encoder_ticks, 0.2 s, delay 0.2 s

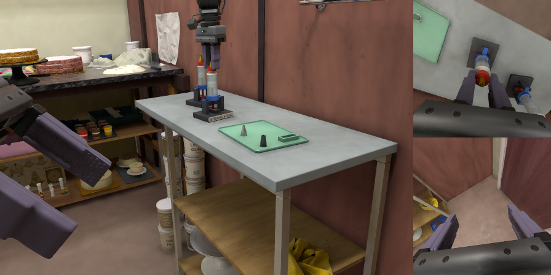R joints -42 86 -69 139 81 -21 -137, 168 -394 203, 72 -12 -68, -15 -99 2, 94. L joints 70 65 -89 81 -72 -6 136, 466 482 178, 0 0 -100, -50 86 0, 28. Torso joints 607. Base. Camera 227 -653 330, 17 93 -33, 98 -20 -4
1572,3026,1265,3629,2966,1805,486,94,2844,2786,1038,2973,1230,1983,3591,28,607,0,0,2048

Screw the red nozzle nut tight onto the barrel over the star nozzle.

1572,3027,1264,3629,2966,1805,486,94,2836,2784,1043,2969,1233,1981,3554,25,607,0,0,2048
